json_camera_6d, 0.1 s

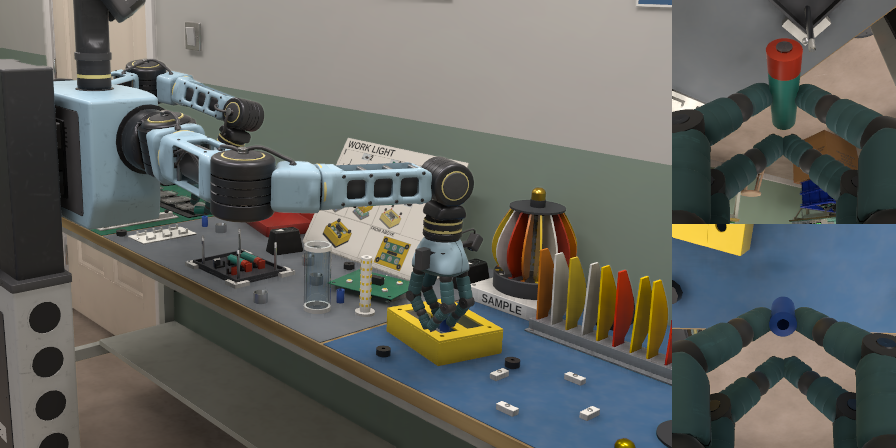R 159 149 1376, -2 97 26, 67 21 -71, 9, tips 19 -13 130, 19 12 130, -19 5 130, -19 -6 130. L -293 -45 1933, -44 85 30, -15 26 -96, 11, tips 18 13 130, 19 -14 131, -19 -6 128, -19 5 128. Base. Camera 604, 2 -97 -26
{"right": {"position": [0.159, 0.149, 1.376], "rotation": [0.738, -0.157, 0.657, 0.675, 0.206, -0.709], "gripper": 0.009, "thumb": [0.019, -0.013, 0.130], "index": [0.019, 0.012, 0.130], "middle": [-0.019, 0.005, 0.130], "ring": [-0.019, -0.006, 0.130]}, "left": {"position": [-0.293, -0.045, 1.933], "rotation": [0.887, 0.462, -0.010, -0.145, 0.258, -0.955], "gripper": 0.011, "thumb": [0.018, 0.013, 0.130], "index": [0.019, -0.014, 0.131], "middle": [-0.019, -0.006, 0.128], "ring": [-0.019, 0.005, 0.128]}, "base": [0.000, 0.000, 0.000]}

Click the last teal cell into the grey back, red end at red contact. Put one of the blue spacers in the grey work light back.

{"right": {"position": [0.159, 0.149, 1.375], "rotation": [0.738, -0.157, 0.657, 0.675, 0.206, -0.708], "gripper": 0.000, "thumb": [0.019, 0.001, 0.124], "index": [0.019, -0.010, 0.119], "middle": [-0.019, -0.015, 0.118], "ring": [-0.019, 0.015, 0.118]}, "left": {"position": [-0.259, -0.017, 1.898], "rotation": [0.694, 0.566, -0.445, -0.634, 0.188, -0.751], "gripper": 0.000, "thumb": [0.018, -0.002, 0.123], "index": [0.019, 0.010, 0.119], "middle": [-0.019, 0.009, 0.119], "ring": [-0.019, -0.010, 0.119]}, "base": [0.000, 0.000, 0.000]}
